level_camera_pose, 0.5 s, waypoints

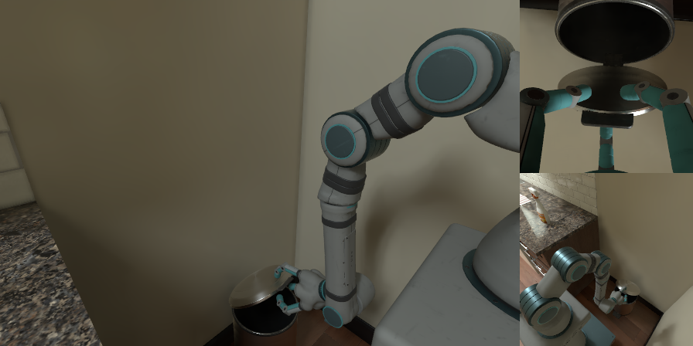R 77 720 710, -59 54 60, -81 -37 -45, 57, tips 0 -36 176, 29 17 176, -39 22 177. Camera 1197, 0 39 92, 100 1 0
R519680428441554560419463455057t500500500i500500500m500500500

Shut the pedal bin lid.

R528700420441554560419462455061t500496503i504503503m504498503
